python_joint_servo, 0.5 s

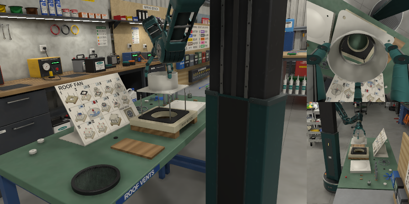R joints 110 36 85 -31 -95 -136, -147 -464 1075, 0 0 -100, 96 28 0, 143, tips 0 -81 152, 68 39 153, -69 40 152. Torso joints 819. Base. Camera 544 431 1233, -55 -79 -26, -81 58 -6
arm.servo_j([1.916, 0.632, 1.491, -0.546, -1.651, -2.381])
arm.gripper.move(0.143)
arm.move_thumb(0.000, -0.081, 0.152)
arm.move_index(0.068, 0.039, 0.153)
arm.move_middle(-0.069, 0.040, 0.152)
torso.move(0.819)
base.move(0.000, 0.000, 0.000)

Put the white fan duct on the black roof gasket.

arm.servo_j([1.912, 0.608, 1.487, -0.551, -1.626, -2.355])
arm.gripper.move(0.127)
arm.move_thumb(0.000, -0.072, 0.154)
arm.move_index(0.047, 0.025, 0.157)
arm.move_middle(-0.047, 0.025, 0.156)
